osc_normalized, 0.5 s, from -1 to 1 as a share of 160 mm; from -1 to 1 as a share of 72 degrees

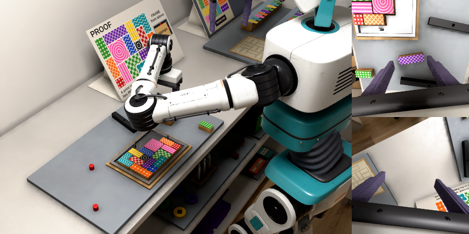R 498 -82 263, 1 0 -100, 26 97 1, 128. L 430 277 79, -1 -1 -100, 90 44 -1, 84. Base. Camera -518 945 992, 61 -47 -63, -61 -79 0

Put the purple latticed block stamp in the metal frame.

[0.000, 0.000, 0.000, 0.000, 0.000, 0.000, -1.00, 0.011, -0.013, -0.013, 0.002, -0.005, 0.006, -0.32, 0.000, 0.000, 0.000]
